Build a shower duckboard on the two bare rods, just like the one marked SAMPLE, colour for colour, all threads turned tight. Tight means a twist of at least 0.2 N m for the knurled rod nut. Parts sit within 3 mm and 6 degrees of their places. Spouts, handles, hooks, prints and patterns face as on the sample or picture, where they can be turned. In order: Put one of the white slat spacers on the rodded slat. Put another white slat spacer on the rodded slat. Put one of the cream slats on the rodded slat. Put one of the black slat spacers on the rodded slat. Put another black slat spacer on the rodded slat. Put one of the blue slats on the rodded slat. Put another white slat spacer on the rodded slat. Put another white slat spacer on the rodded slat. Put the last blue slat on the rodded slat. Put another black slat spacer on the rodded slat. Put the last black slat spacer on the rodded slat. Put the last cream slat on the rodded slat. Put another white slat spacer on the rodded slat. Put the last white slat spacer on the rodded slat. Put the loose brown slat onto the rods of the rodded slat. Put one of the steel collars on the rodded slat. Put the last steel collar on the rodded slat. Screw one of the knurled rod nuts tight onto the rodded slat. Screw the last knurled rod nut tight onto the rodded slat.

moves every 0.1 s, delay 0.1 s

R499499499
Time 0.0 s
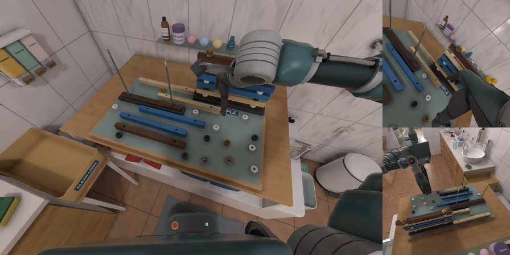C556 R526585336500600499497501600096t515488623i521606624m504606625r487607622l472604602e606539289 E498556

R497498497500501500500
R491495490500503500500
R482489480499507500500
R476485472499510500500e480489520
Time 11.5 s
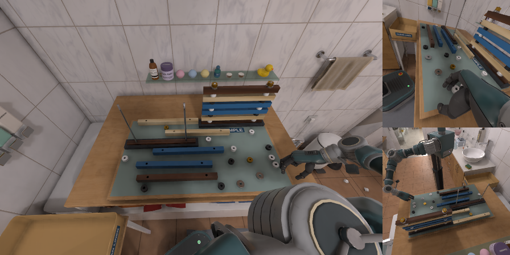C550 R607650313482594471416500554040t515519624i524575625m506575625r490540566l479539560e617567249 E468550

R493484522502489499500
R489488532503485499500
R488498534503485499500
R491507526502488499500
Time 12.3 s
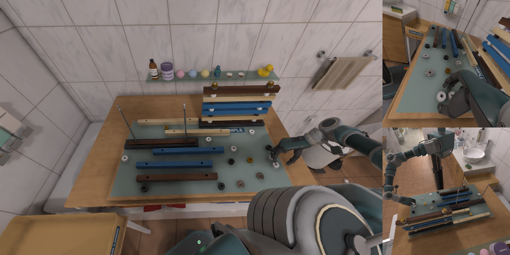C550 R603650328491596473405500532040t515519624i524575625m506575625r490540566l479539560e616568266 E468550

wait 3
R498500500
hold
R498499500
hold
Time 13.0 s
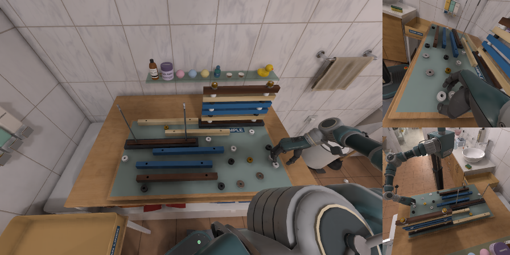C550 R603650328490596473405500532040t515519624i524575625m506575625r490540566l479539560e616568266 E468550

hold
hold
R495511500
R491521501
R492524501
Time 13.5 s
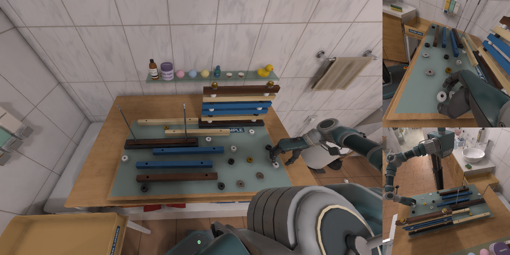C550 R601655328490596473405500532040t515519624i524575625m506575625r490540566l479539560e616569268 E468550

R496518501
R499510500
hold
hold
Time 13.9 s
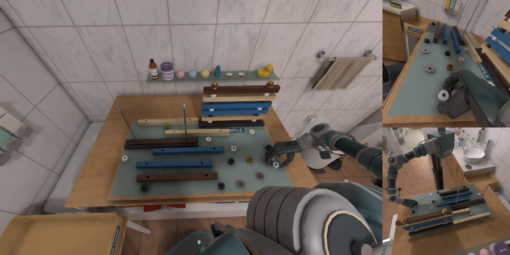C550 R601659329490596473405499532040t515519624i524575625m507574625r490540566l479539560e615571270 E468550

Rt500503500i500497500m500498501
Rt500505500i500492500m500492501
Rt500505500i500495500m500490500
R500501498499500499500t500504500i500495500m499494500
Rt500504500i500496500m499496500
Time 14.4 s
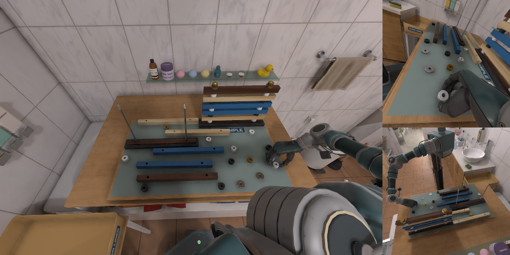C550 R601659329490596473405499532029t515524624i524569625m507567625r490540566l479539560e615571271 E468550

Rt500504500i500496500
Rt500503499
Rt501514496i499493498m500493498r500500498l500500498
R499499498t502523492i498489496m499489495r500500497
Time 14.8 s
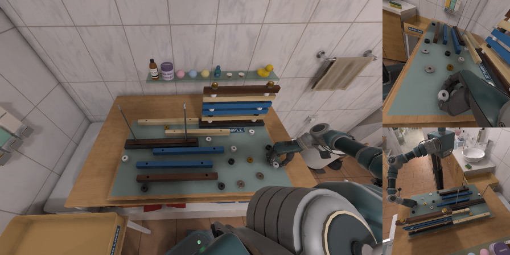C550 R601659329490596473405499532024t515527624i524566626m506566625r490540566l479539560e615571271 E468550

R494486499500502499500t502522493i498488496m499489496r500500497l501500497
R485470500500506500500r500500497l501501497
R472460502500511500500r500500497
R461460504500515500500t501517495i499491497m500492497r500500497l500500498
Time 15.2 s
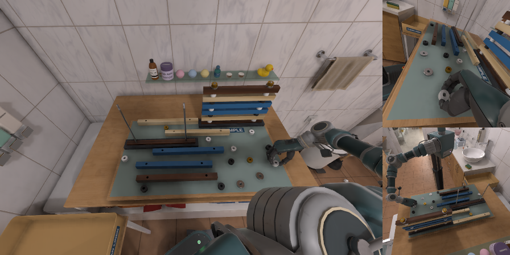C550 R597652329489596473407500537020t515529624i524564625m506564625r490540562l479540556e617567264 E468550

R454463507500517500500t501512497i499494498m501494498r500500497l500500498
R451467508500518501500t500511497m501495498l500500498
R450469508500516501500t500510498i499495499r500501497l500501498
R449469508501514501500l500501498
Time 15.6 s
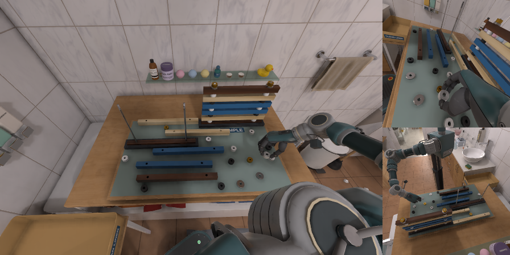C550 R579637332484596476418500557021t515528624i524564625m507565625r490540559l479540553e618561257 E468550

R448469508501512501500t501509498m499496499
R448470508500510501500r499501499l500501499
R448470508500508501500t501509498i499496499
R448470508500507501500t501508498r500501499e499491520
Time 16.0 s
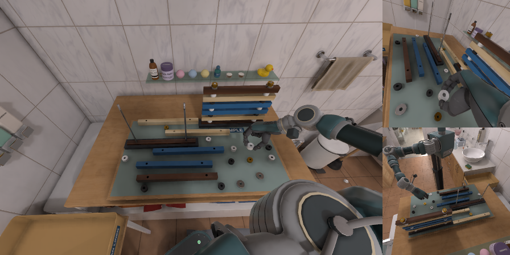C550 R558625335480596479428500569022t515528624i524564625m506565625r490541557l478541551e618554261 E468550

R448470508500506501500t501507498r500501499e497493523
R448470508500506500500i500496499m500497499e496494528
R448470508500505500500t500507498e493496534
R447470507500504501500t500509498m500496499r500501500e492500536
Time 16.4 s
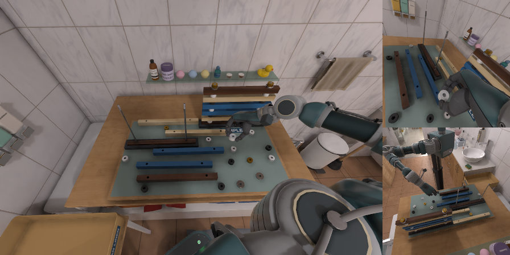C550 R538613339479596481434500575022t515528624i524565625m506565625r490542556l478542551e617552272 E468550

R447470507500504501500t500511497i499495498m500495498
R448470508500505501500t501510498i499495499
R447471508499505501500
R447473508500505501500t501511497i499494499m500494498
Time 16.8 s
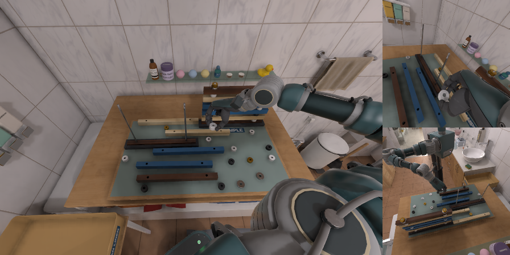C550 R517601342477596482439500579021t515528624i524564625m506564625r490543556l478542551e611553290 E468550

R446474508500506500500
R446475508500508500500t501510498i499495499m500495499
R445477508500509500500t500509498m500496499
R445479508500510501500
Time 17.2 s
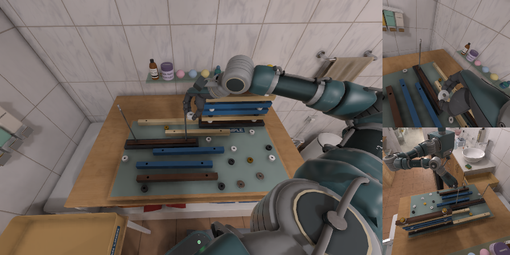C550 R496591346476596484446500584021t515528624i524564626m506564625r490543556l478542551e597553311 E468550

R444481508500511501500t500508498i500496498e450495544
R444484509500512500500t501506499i500497499m500497499e447492541
R444487510500514500500e441492537
R443491510500517500500r500499501l500500501e438492532
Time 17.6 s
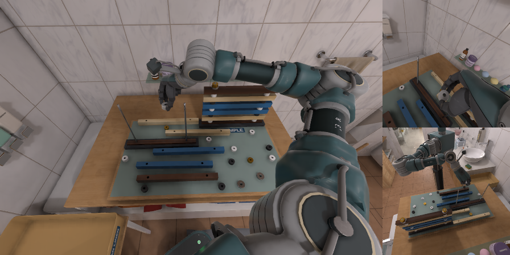C550 R473583350474596488460500592022t515527624i524564625m506564625r490543556l478542551e574551329 E468550

R443494511501519500500t500508498i499496499
R443497511501520500500t500507498
R443500511500520501500
R446503510500519501500t501508498m500496498r500501499
